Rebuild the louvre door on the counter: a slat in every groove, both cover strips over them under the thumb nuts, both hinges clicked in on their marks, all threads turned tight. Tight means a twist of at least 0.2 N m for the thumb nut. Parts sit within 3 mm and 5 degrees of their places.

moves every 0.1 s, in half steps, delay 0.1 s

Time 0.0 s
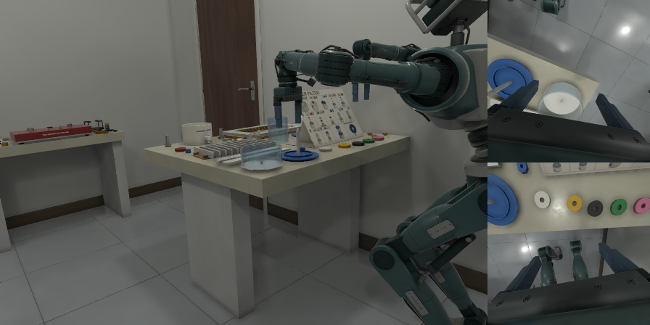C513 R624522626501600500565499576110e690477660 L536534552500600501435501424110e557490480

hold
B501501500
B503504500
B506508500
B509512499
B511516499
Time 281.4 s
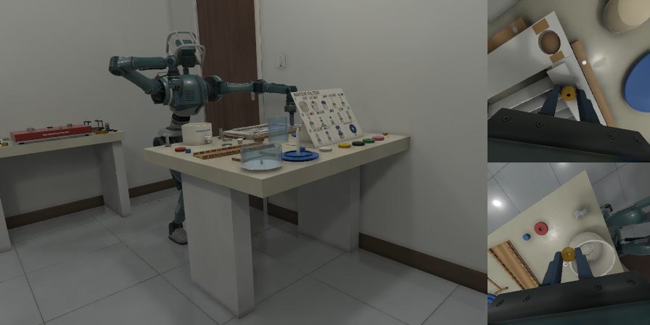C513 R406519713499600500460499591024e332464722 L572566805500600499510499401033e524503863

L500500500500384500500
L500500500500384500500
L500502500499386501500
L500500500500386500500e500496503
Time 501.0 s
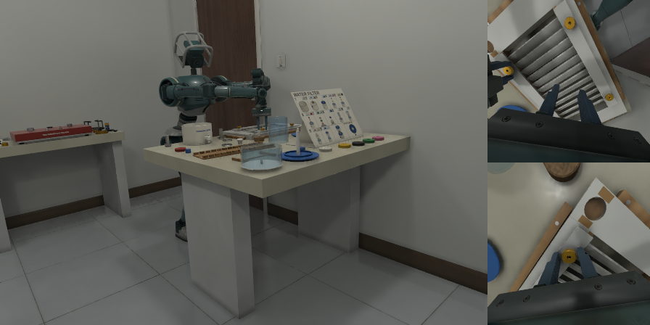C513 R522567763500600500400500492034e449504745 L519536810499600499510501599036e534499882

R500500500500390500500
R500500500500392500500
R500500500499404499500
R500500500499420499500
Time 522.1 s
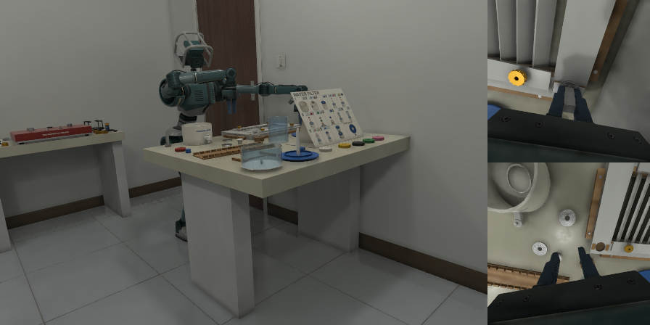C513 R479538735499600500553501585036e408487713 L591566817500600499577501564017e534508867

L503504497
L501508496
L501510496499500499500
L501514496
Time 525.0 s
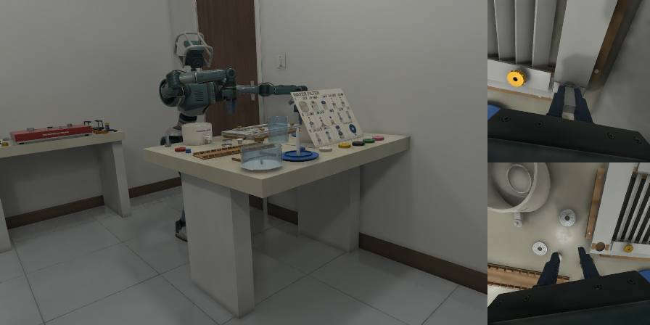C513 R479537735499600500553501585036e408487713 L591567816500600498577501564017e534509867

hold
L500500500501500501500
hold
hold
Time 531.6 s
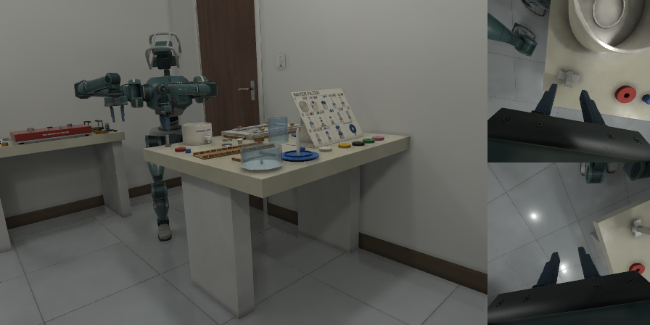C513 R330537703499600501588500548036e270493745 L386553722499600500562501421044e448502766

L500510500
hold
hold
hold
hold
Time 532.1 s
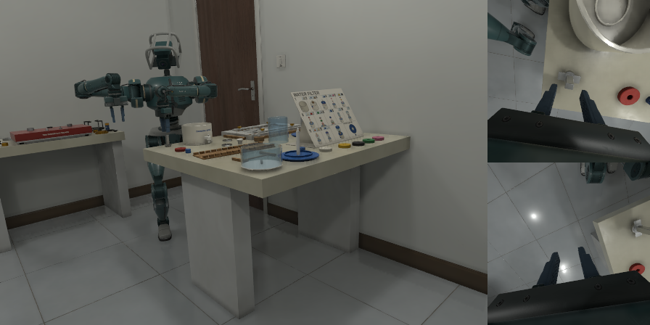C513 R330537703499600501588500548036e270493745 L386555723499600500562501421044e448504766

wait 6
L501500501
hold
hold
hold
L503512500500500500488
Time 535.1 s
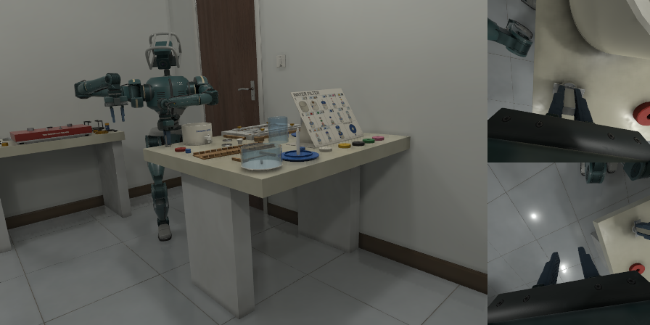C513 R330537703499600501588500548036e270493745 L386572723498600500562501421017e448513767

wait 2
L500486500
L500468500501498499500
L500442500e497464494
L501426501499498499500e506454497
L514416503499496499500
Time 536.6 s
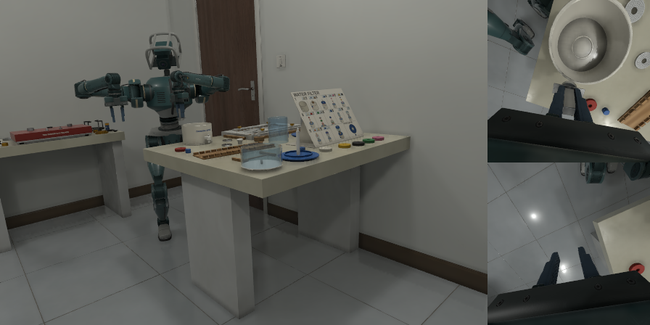C513 R330537703499600501588500548036e270493745 L411536727499600499579500439017e468494775

L607496518500452500500
L606500520500452500500
L607500518500454500500
L607500518501454499500e554498561
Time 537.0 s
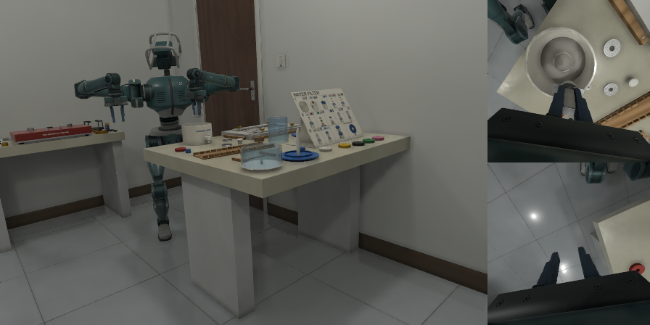C513 R330537703499600501588500548036e270493745 L433534731499600499595501469017e483495786

L607500518500454500500
L606500520500452500500
L607500521500452500500
L609500520501452499500
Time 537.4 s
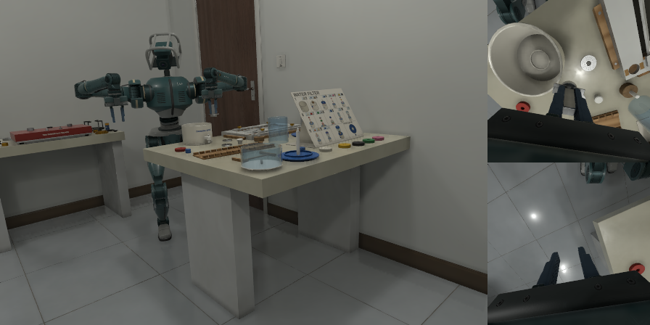C513 R330537702499600501588500548036e270493745 L455535735499600499600501502017e493496798

L607500518500452500500
L604502518500454500500e525498551
L606508520500456500500
L604520518501460499500
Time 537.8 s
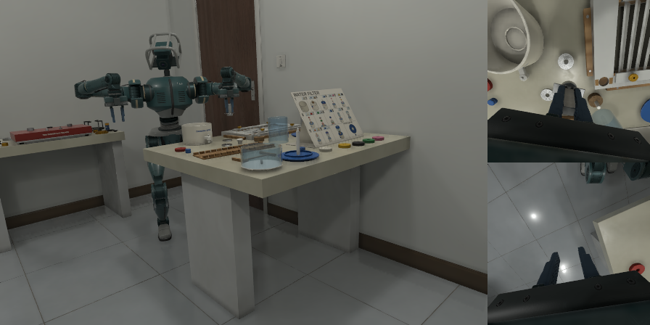C513 R330537702499600501588500548036e270493745 L478535739499600500593501536017e500497809

L602534518501464499500
L592548517500472500500
L582558515499480499500
L561564511499488499500
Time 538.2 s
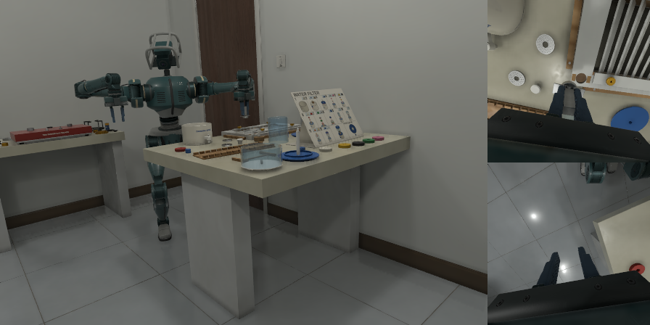C513 R330537703499600501588500548036e270493745 L499541743499600500581501559017e503500817

L541560508499492499500
L521548504
L508534500
L501518499
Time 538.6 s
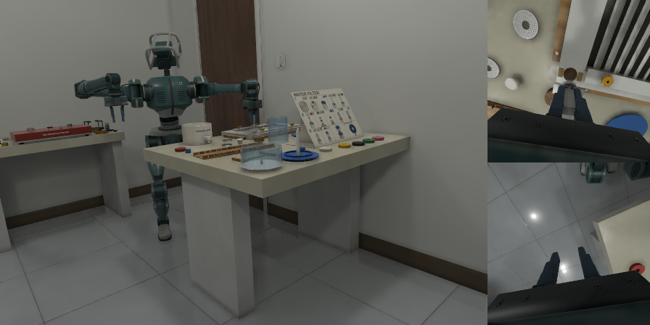C513 R330537703499600501588500548036e270493745 L509555744500600499577501564017e503505820

L499508499
hold
hold
hold
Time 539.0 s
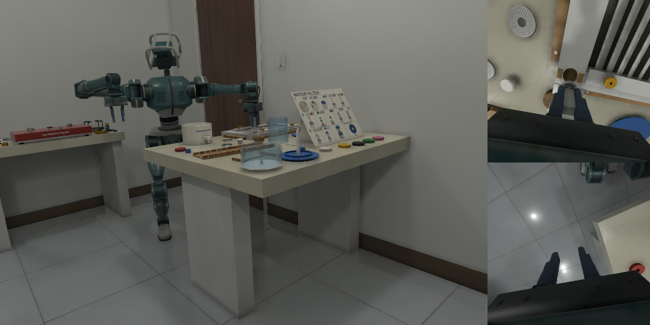C513 R330537703499600501588500548036e270493745 L509556744500600499577501564017e503505820

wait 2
L496508504
L493516510e503500509
L490526515e504504516
L487532515e504506516
L491532511e503508509
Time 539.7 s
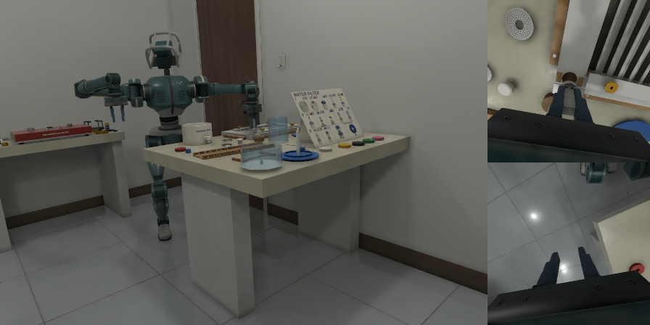C513 R330537703499600501588500548036e270492745 L508559746500600499577501564017e504505822

L496524504
L499516501
L500512500
hold
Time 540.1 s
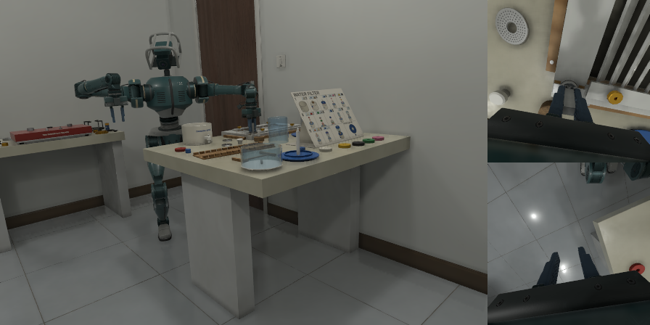C513 R330537703499600501588500548036e270493745 L506565747500600499577501564017e504507823

L500502500
hold
hold
L500506500
L499510499
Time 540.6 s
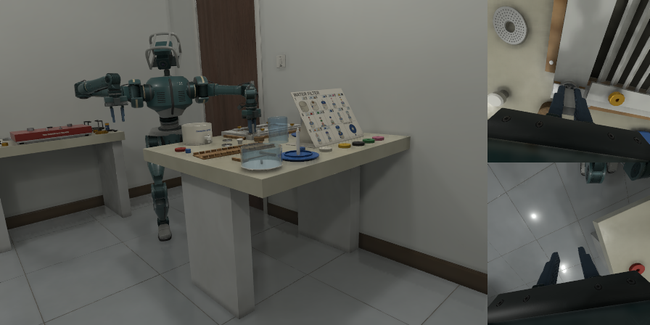C513 R330537703499600501588500548036e270493745 L506566747500600499577501564017e504507823

L499512499
L500510500
L500514500
L500518500
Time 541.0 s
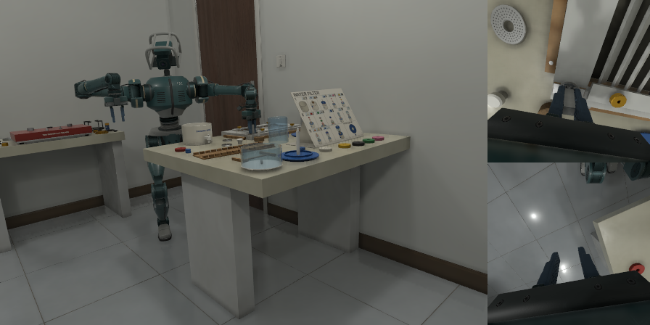C513 R330537703499600501588500548036e270493745 L506567747500600499577501564017e504508823

L500522500
L500526500
hold
hold
L500518500
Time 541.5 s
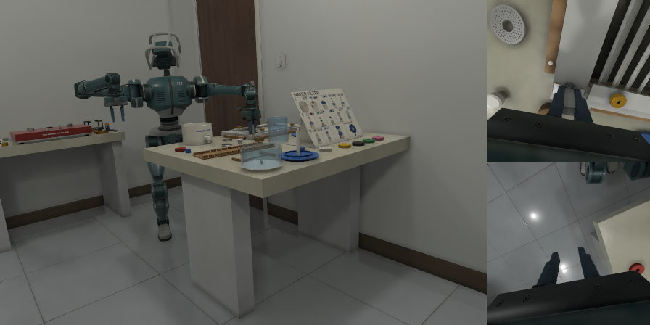C513 R330537703499600501588500548036e270493745 L506567747500600499576501564017e504508823

L500512500
L499506499
L499500499
L499496499
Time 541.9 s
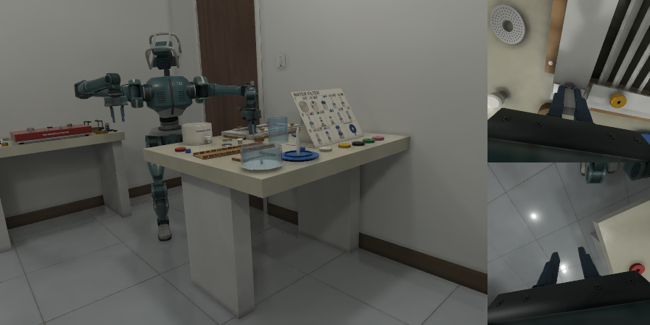C513 R330537703499600501588500547036e270493745 L506567747500600499576501564017e504508823

L499494499
hold
R500500500
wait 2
L499496499
L499500499501502501513
hold
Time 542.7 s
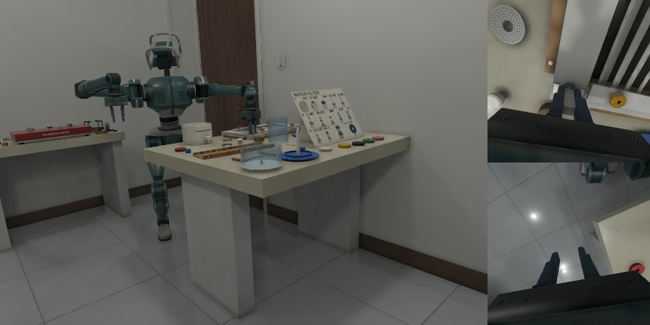C513 R330537702499600501588500548036e270493745 L506567748500600499576501564017e504508823

hold
L501502501
hold
hold
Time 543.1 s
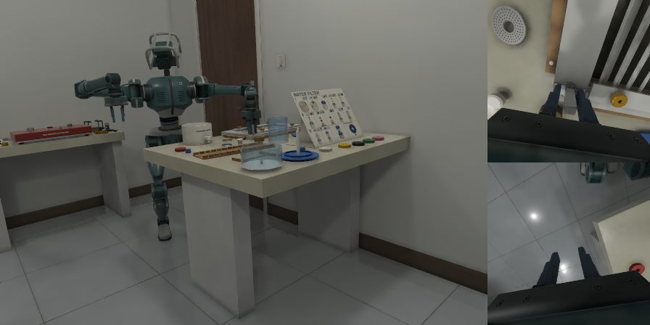C513 R330537702499600501588500548036e270493745 L506567747499600499577501564030e504508823

hold
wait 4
L500484500
L500466500
L500440500
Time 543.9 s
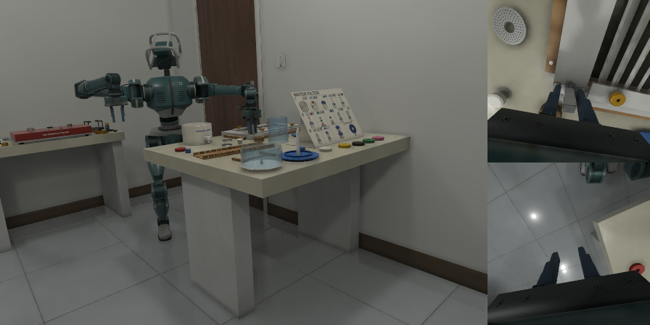C513 R330537702499600501588500548036e270493745 L506565747499600499577501564030e504508823

L494422503
L474418517500498500500
L450426532e507474527
L433434543e504474533
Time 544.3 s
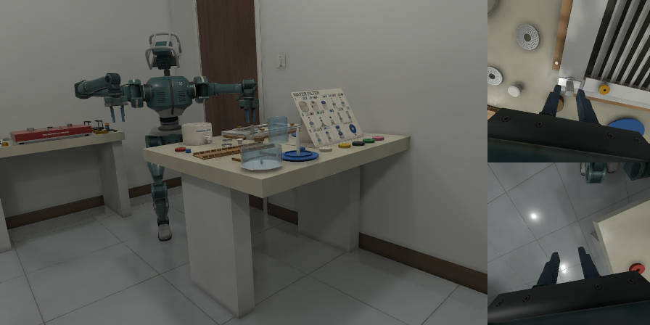C513 R330537702499600501588500548036e270493745 L503550750499600499577501564030e505504824

L426438547
L432448544
L442454538
L457468528
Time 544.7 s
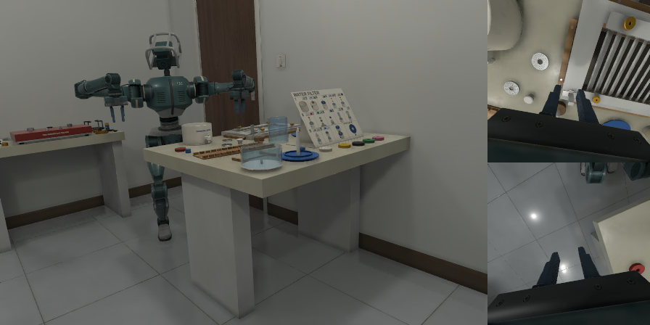C513 R330537703499600501588500548036e270493745 L488538759500600499577501564030e506499830

L472478517
L486490508
L493496504
hold
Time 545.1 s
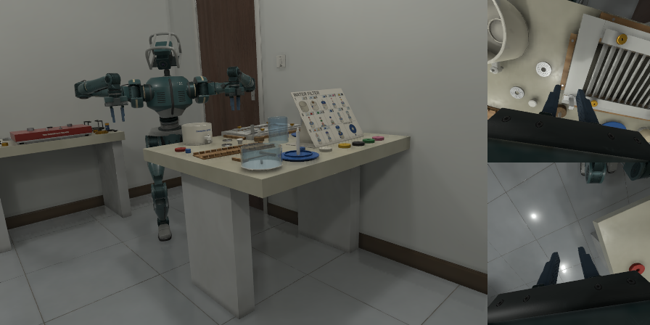C513 R330537702499600501588500548036e270493745 L483534762499600499577501564030e506498832

hold
hold
hold
hold
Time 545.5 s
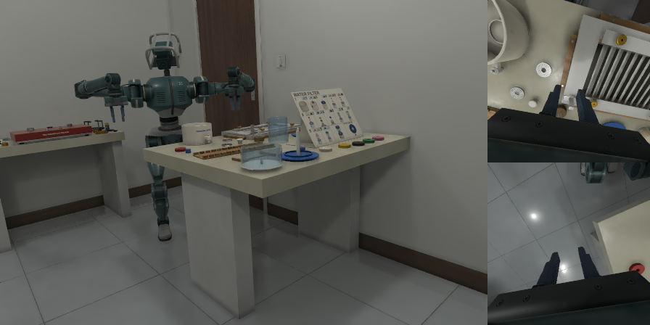C513 R330537703499600501588500548036e270493745 L483533762499600499577501564030e506498832

hold
hold
hold
hold
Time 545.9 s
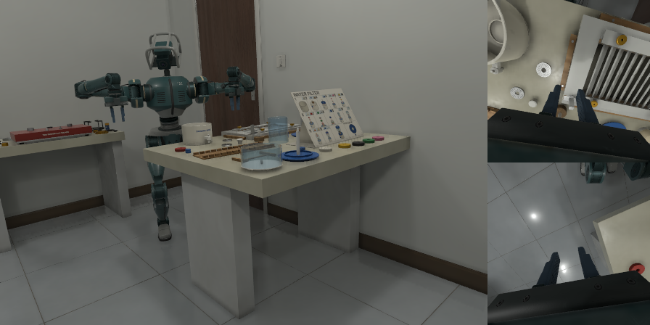C513 R330537703499600501588500548036e270493745 L483534762499600499577501564030e506498832

done
